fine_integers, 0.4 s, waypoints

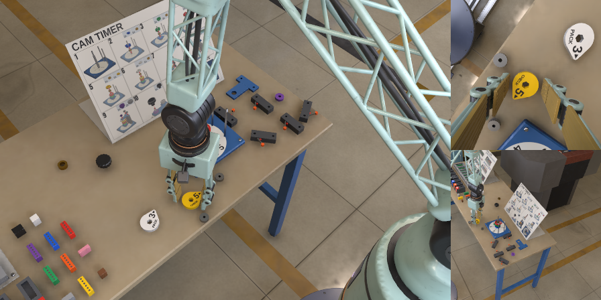R 558 196 826, 0 0 -100, 86 50 0, 62. Camera 85 585 1860, 41 -43 -80, -68 -73 5
55845,19600,82624,-15631,-27247,14,6189

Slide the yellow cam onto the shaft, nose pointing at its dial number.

55841,19598,82630,-15639,-27254,-3,3599
